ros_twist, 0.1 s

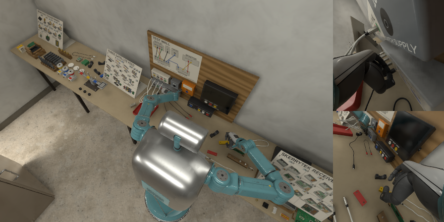R 406 -200 182, -13 22 -97, 85 53 0, 10, tips 18 29 106, 18 65 108, 6 43 74. L 613 442 48, 33 18 -93, -5 -98 -21, 0, tips 17 -36 106, 19 -56 108, 7 -45 63. Base. Camera -271 -143 1418, 45 29 -84, 55 -83 1

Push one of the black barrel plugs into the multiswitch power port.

right_twist: {linear: {x: 0.000, y: 0.000, z: 0.000}, angular: {x: 0.00, y: 0.00, z: 0.00}}
right_gripper: {position: 0.010}
right_thumb: {thumb_x: 0.000, thumb_y: 0.000, thumb_z: 0.000}
right_index: {index_x: 0.000, index_y: 0.000, index_z: 0.000}
right_middle: {middle_x: 0.000, middle_y: 0.000, middle_z: 0.000}
left_twist: {linear: {x: 0.017, y: -0.002, z: 0.001}, angular: {x: 0.00, y: 0.00, z: 0.00}}
left_gripper: {position: 0.000}
left_thumb: {thumb_x: 0.000, thumb_y: 0.000, thumb_z: 0.000}
left_index: {index_x: 0.000, index_y: 0.000, index_z: 0.000}
left_middle: {middle_x: 0.000, middle_y: 0.000, middle_z: 0.000}
cmd_vel: {linear: {x: 0.000, y: 0.000}, angular: {z: 0.00}}
